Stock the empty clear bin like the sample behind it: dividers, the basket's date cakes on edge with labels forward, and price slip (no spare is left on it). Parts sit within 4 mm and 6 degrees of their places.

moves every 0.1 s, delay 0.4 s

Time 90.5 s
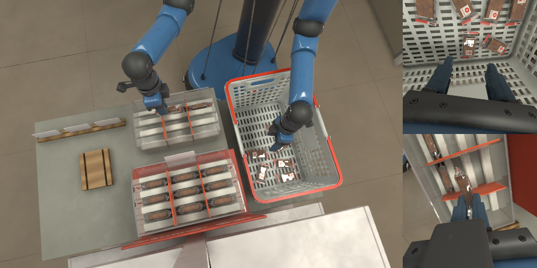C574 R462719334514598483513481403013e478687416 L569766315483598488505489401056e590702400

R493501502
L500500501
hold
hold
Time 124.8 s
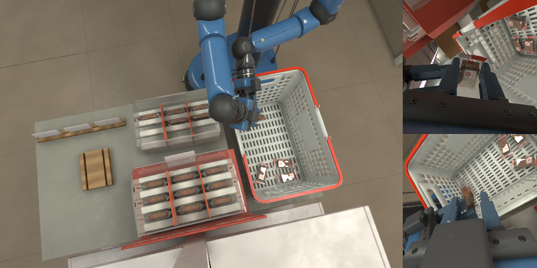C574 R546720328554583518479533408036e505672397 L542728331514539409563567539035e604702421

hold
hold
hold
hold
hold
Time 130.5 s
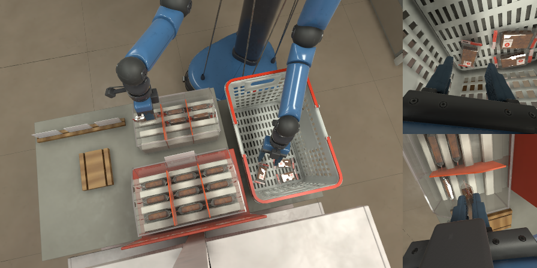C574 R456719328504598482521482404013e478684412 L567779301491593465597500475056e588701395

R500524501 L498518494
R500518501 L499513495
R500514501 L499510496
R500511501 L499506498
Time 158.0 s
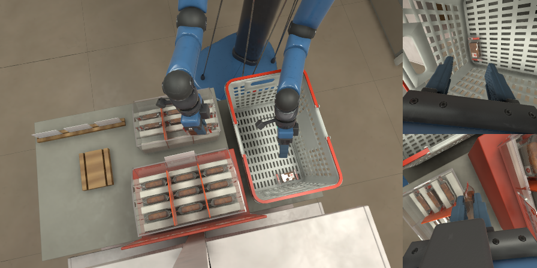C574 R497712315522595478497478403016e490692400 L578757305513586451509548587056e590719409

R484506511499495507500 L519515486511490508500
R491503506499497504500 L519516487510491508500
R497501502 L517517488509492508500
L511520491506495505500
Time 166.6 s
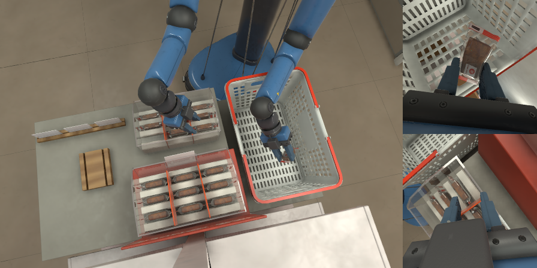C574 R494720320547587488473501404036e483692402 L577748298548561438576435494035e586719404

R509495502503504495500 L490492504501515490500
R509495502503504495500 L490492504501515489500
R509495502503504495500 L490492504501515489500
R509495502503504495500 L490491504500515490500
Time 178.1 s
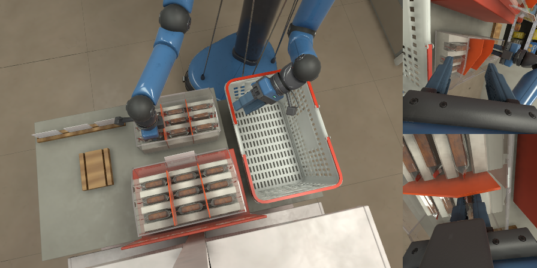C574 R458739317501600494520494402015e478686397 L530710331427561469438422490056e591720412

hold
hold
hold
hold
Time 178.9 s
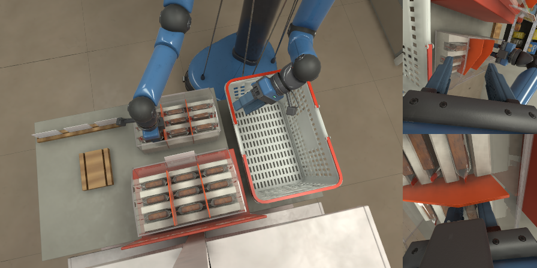C574 R457743317501600493520493402028e478687398 L530710331427561470438422490056e591720412

R500469504499498503500
R503469507497495508500
R506472512495494513500
R510474515494493515500
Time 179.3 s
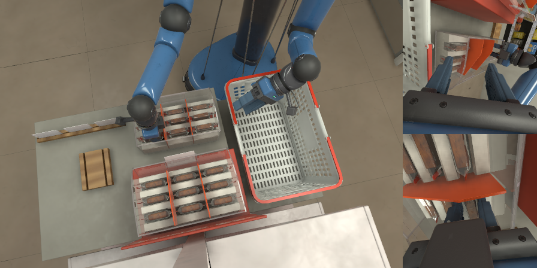C574 R457740317501600493520493402028e478687398 L530710331427561470438422490056e591720412

R514476516494492515540
R517479516494491515540
R519480517495491514540
R521479519495492514540
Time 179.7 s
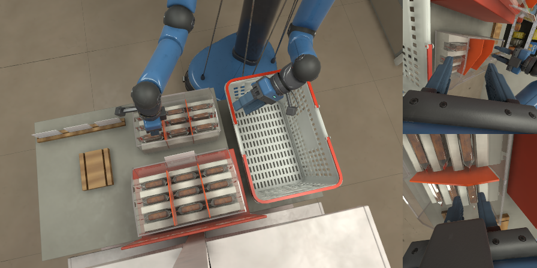C574 R459727320490599488527491404028e482692402 L530710331427561470438422490056e591720412

R522479520494492515540
R522478520495492514531
R522478520496493512500
R519481518498495510500
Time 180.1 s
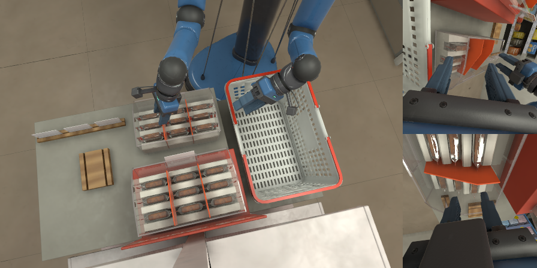C574 R467715329469592474543489410052e493703413 L530710331427561470438422490056e591720412

R514484514499496507500
R508491507500498503500
hold
R500500500
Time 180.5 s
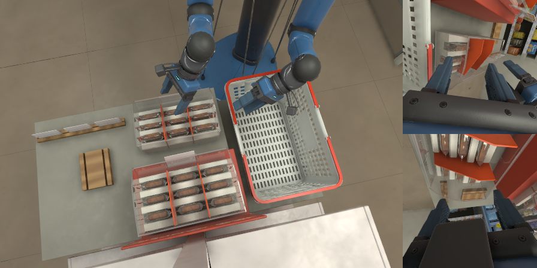C574 R477706338456582463555492417090e500709422 L530710331427561470438422490056e591720412

hold
R499501499500500500460
R492508492500502496460
R484516484500504491460
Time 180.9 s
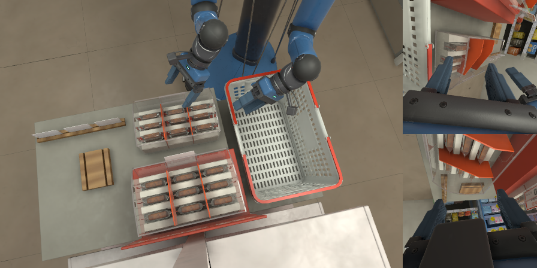C574 R479702341453579462557494418090e501709423 L530710331427561470438422490056e591720412

R478521479502506488500
R476522478503507486500
R477519479503508484460
R479518481503508484466
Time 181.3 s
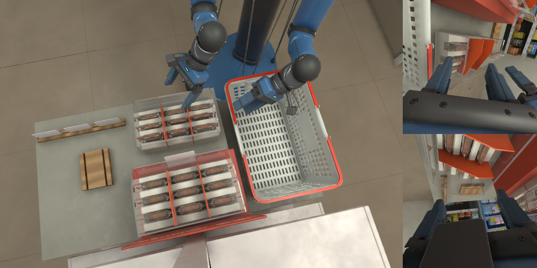C574 R478704339454581462556493418090e500709422 L530710331427561469438422490056e591720412

R480517482504507485500
R480516483504507484500
R481516483504507484500
R482517484504507485500
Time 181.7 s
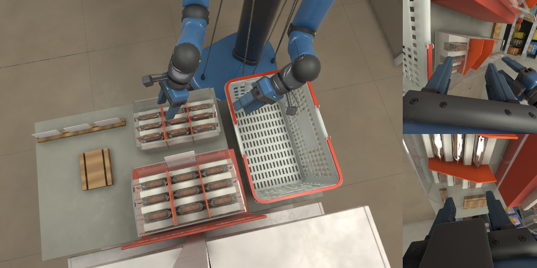C574 R468713330469590470545486412050e492704414 L530710331427561469438422490056e591720412

R485520487503507487500
R489524490502506489500
R494528494501503493500
R498529498500501498500
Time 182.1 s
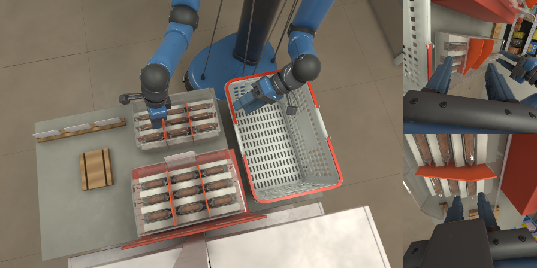C574 R459722321491598481529484406028e480693403 L530710331427561469438422490056e591720412

R501525499
R501519499
R501514500
R501510500
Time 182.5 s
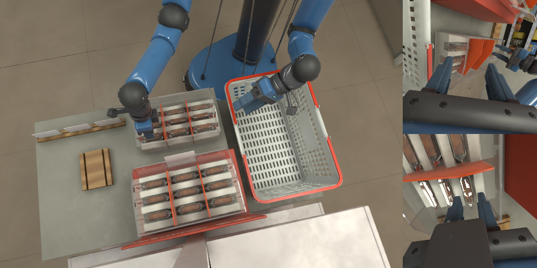C574 R454732317504599484520484403028e476690401 L530710331427561469438422490056e591720412

R500505499
R500501500
hold
R500500500500500500488
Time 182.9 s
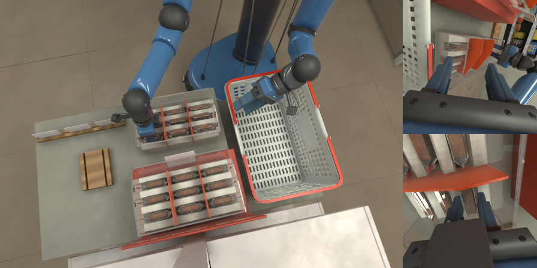C574 R455741316503599484520484403028e476691402 L530710331427561469438422490056e591720412

R500500500
hold
hold
hold
hold
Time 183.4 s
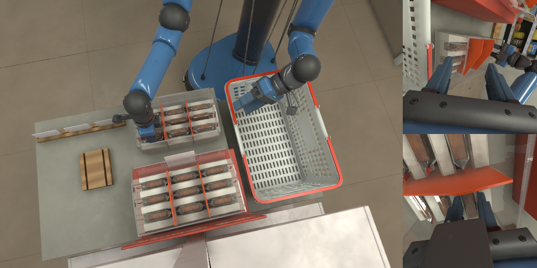C574 R455743316503599484520484403028e477691402 L530710331427561469438422490056e591720412

R500499500
R500496500502500500500
R500493500504500501500
R501492499505500501500
R501494499506500501500
R500499501
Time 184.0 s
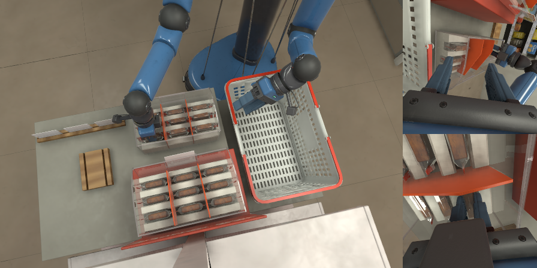C574 R455743316503599484520484403017e477691402 L530710331427561470438422490056e591720412

R499505502
R499507502
R500505501500500500511
hold
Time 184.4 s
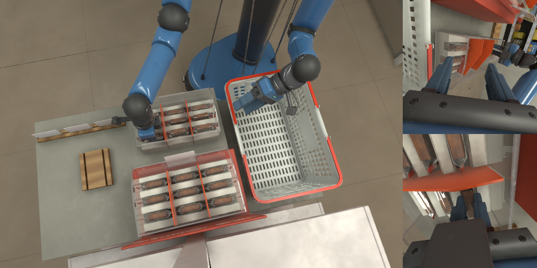C574 R455740316502600492520492402017e476686397 L530710331427561469438422490056e591720412

hold
hold
hold
hold
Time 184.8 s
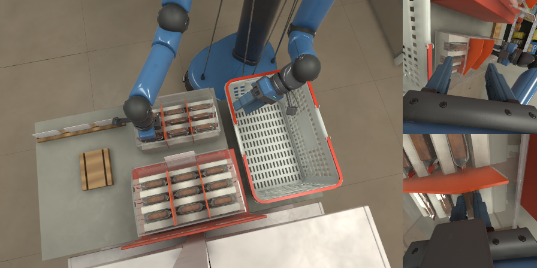C574 R455742316502600492520492402017e476686398 L530710331427561469438422490056e591720412

R500495501
R500488501
R500481501
R500477503501501500500
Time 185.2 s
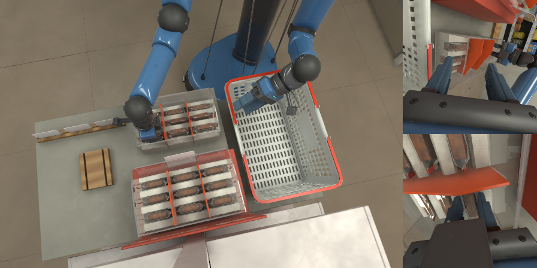C574 R455742317501600492520492402028e476686398 L530710331427561470438422490056e591720412

R502476507504503502500
R504477510508504503523
R505481510508504503500
R505486508506504503500
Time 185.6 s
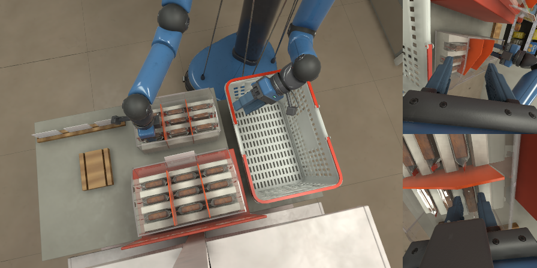C574 R455738317501600492520492402028e476686398 L530710331427561470438422490056e591720412

R503492505504503502500
hold
hold
hold
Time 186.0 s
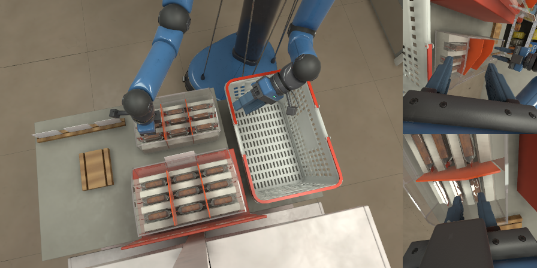C574 R456727321497600502514502401028e478684396 L530710331427561470438422490056e591720412

hold
hold
R503499500497500496475
R507499500493500493500
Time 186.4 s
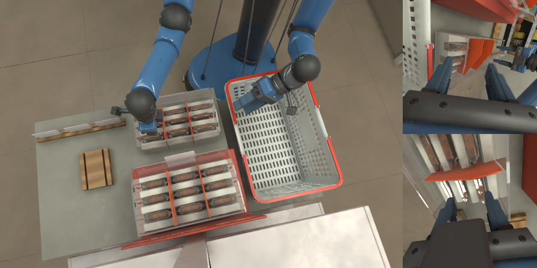C574 R457726322496600504512505401051e479684395 L530710331427561470438422490056e591720412

R511498503490501491500
R515497506488502490500
R524497510487500491500
R531498514487498494500
R527505517488496501500
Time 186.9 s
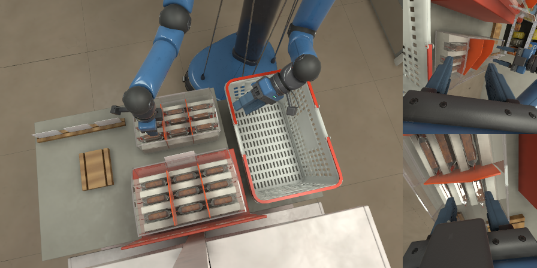C574 R458726322501600499512499401051e478686397 L530710331427561470438422490056e591720412

R519512519488495506500
R517519517489496506500
R516524513492498504500
R510526506495499502500
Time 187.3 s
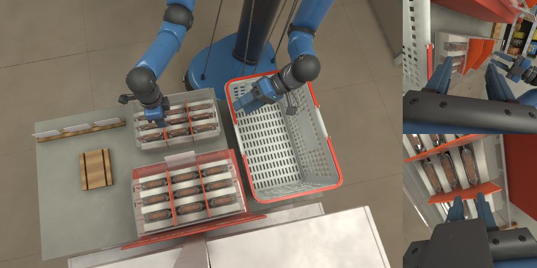C574 R468725326514597480511479403026e480698409 L530710331427561470438422490056e591720412

R503525501
R500522499
R500517498
R500512499
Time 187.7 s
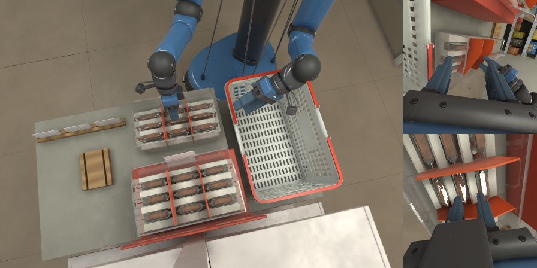C574 R477734334507593465519464409026e488711427 L530710331427561470438422490056e591720412

R501509500
R500505500
hold
R500500500
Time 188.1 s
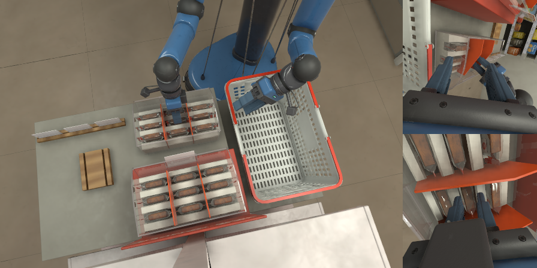C574 R477742333507593464519463409026e489712429 L530710331427561470438422490056e591720412

R500500500500500500487
hold
hold
hold
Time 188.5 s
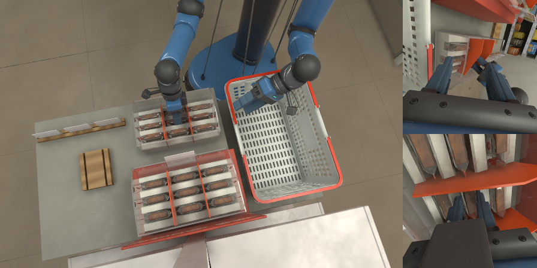C574 R477745333507593464519463409026e489712429 L530710331427561470438422490056e591720412

hold
hold
R500499500501500500500
R500496500503500500500
R500494500504500501500
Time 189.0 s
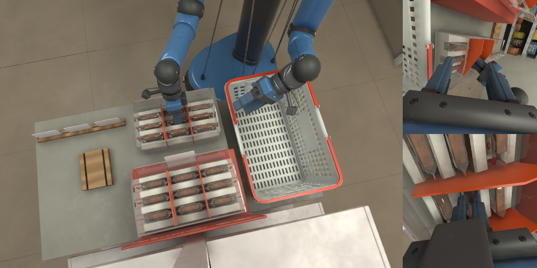C574 R477745333507593464519463409013e489712429 L530710331427561470438422490056e591720412

R499493499505500501500
R499492499506500501500
R498493499508500502500
R497495499509500502500
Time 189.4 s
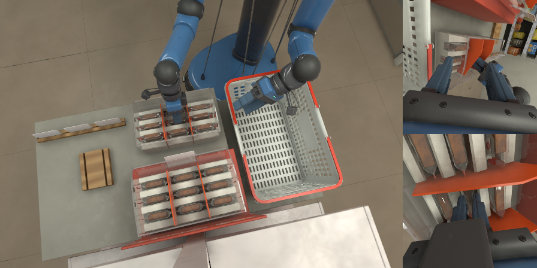C574 R477744333507594467519467408013e488711427 L530710331427561469438422490056e591720412

R498502500
R499509502502500500500
R499509503
R500506501500500500510
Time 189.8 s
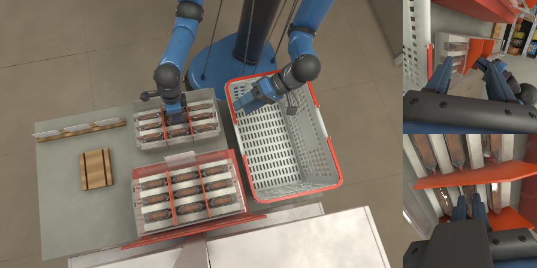C574 R476741332504597478520478405013e488707420 L530710331427561469438422490056e591720412

R500504500
hold
hold
hold
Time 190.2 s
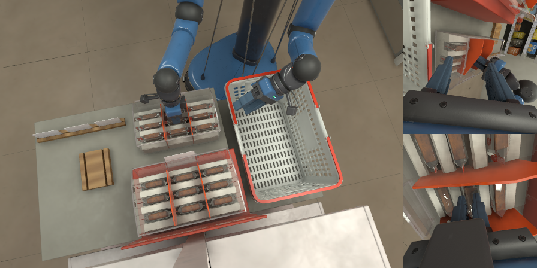C574 R476744333504598480520479404013e488707420 L530710331427561469438422490056e591720412

hold
hold
hold
R500493502
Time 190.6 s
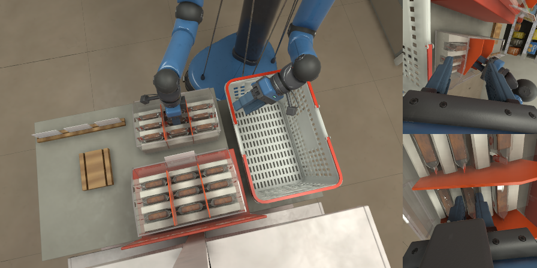C574 R476745333504598480520479404023e488708421 L530710331427561470438422490056e591720412

R500485504
R502475506498500500500
R508469508496500499500
R524472510492500498500
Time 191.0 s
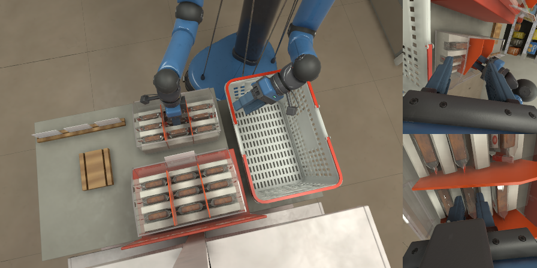C574 R476744333504598480520479404023e488707421 L530710331427561470438422490056e591720412

R539480510488500498503
R548492507486500498500
R547504503488500497500
R530519501493500498500
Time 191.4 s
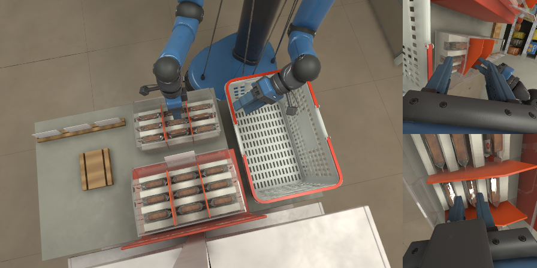C574 R478733336505597475519474405023e488708422 L530710331427561470438422490056e591720412

R510529499
R501528498
R500522498
R500515499
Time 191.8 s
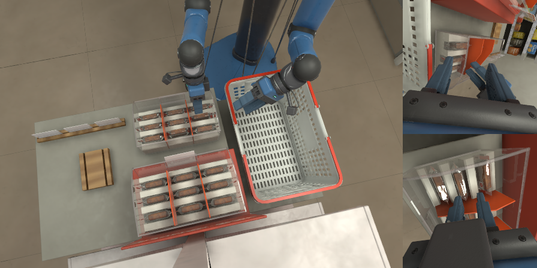C574 R498733339508590457518457412026e496715436 L530710331427561469438422490056e591720412

R500510500
R500505500
hold
hold
